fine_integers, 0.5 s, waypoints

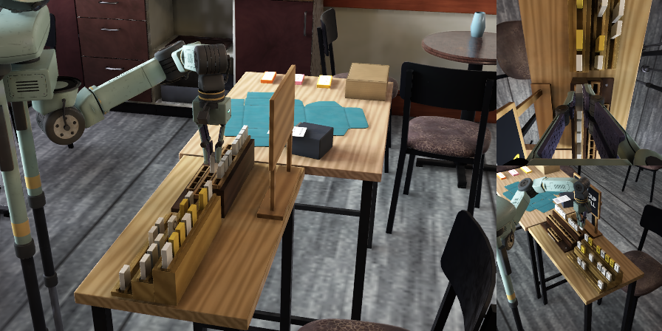R 614 -258 182, 0 -1 -100, -91 40 0, 11. Base. Camera 438 -1716 852, 16 89 -43, 98 -18 0
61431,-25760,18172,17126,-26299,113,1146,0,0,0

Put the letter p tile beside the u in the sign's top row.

62354,-23572,14752,17125,-26315,29,878,4,4,2
